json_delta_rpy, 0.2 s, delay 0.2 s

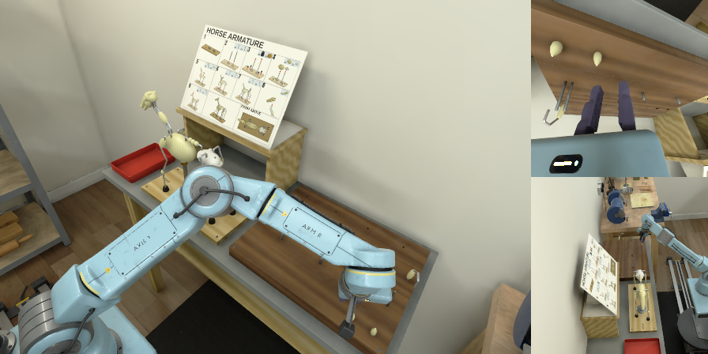R 506 -413 69, 21 14 -97, -53 85 0, 24. Base. Camera 67 -480 714, 64 46 -61, 62 -78 6

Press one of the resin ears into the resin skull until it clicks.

{"arm": {"position": {"x": 0.4, "y": -3.8, "z": -13.4}, "rotation": {"roll": 0.3, "pitch": 0.1, "yaw": -0.6}}}
